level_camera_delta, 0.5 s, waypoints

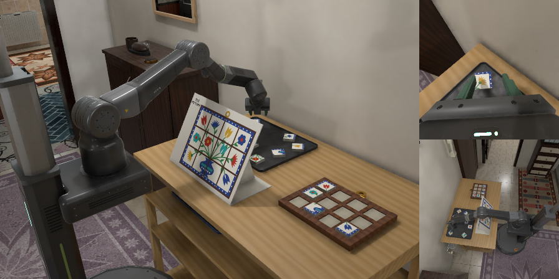R 188 787 1828, 11 73 67, 99 -1 -15, 60. Base. Camera 854, -3 45 89, 100 6 0

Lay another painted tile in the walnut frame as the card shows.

R483513518500497501500
